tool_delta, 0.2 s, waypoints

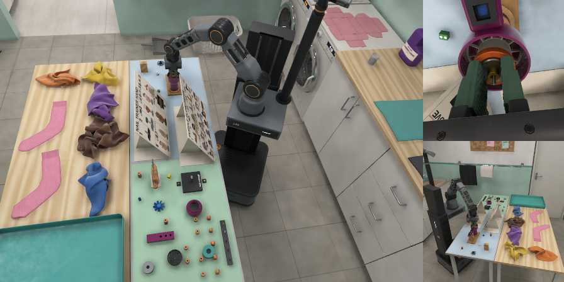R -141 1195 1295, -1 100 1, 99 1 16, 19. Base. Camera 1347, 6 83 56, 100 -7 0

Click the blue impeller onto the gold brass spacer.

R500500488 B500500500
